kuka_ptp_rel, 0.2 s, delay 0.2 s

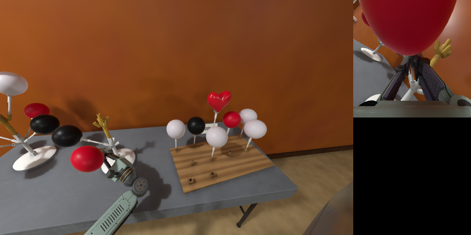R joints -67 59 111 127 59 -94 52, 749 72 207, 79 48 37, 16 -75 64, 9. Torso joints 610. Base. Camera 234 -45 643, 74 -42 -52, -50 -87 0

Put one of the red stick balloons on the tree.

PTP_REL {A1 0.39, A2 -0.24, A3 -0.02, A4 -0.70, A5 0.13, A6 0.09, A7 -0.28}
GRIP(0.1)
